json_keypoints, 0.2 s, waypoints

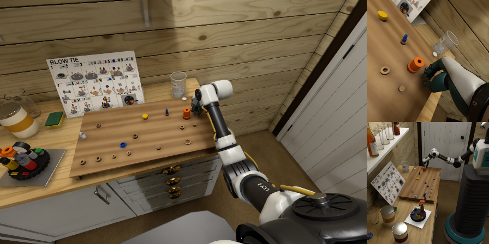R 576 -305 979, 0 0 -100, 98 18 0, 3, tips 14 38 124, 24 56 126, 6 57 126, -10 40 63, -21 40 56. Base. Head -21 48. Camera 66 -33 1548, 62 -24 -75, -36 -93 0
{"arm": {"points": [575.6, -305.2, 1099.5, 564.7, -306.7, 979.4, 587.5, -302.5, 979.5], "thumb": [14.5, 38.3, 124.3], "index": [24.5, 56.0, 126.0], "middle": [6.5, 57.0, 125.6], "ring": [-9.7, 40.4, 62.6], "little": [-20.9, 39.6, 56.2]}, "base": [0.0, 0.0, 0.000], "head": [-0.367, 0.839]}

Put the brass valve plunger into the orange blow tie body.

{"arm": {"points": [575.0, -304.6, 1131.6, 565.8, -305.9, 1011.5, 585.5, -302.3, 1011.6], "thumb": [15.8, 47.2, 121.2], "index": [23.0, 50.5, 124.2], "middle": [6.5, 53.0, 124.1], "ring": [-9.8, 40.4, 60.2], "little": [-21.1, 39.7, 54.9]}, "base": [-0.2, -0.1, -0.001]}
